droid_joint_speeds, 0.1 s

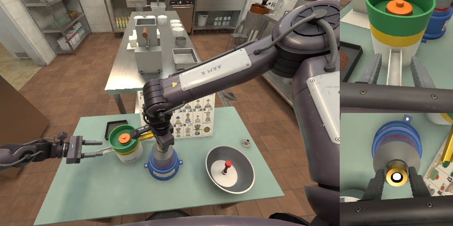R joints 115 8 -118 107 -60 16 71, 401 4 212, 0 0 -100, 90 44 0, 40. L joints 81 77 -123 89 -11 49 44, 454 299 129, 22 -84 -50, -97 -25 0, 48. Torso joints 750. Base. Camera 133 -4 718, 66 -6 -75, -9 -100 0

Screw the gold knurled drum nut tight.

[0.34, -0.21, -0.34, -0.01, 0.43, 0.32, -2.09, 0.64, 0.04, 0.02, 0.00, 0.02, -0.04, 0.00, -0.01, 0.56, -0.011, 0.000, 0.000, 0.00]
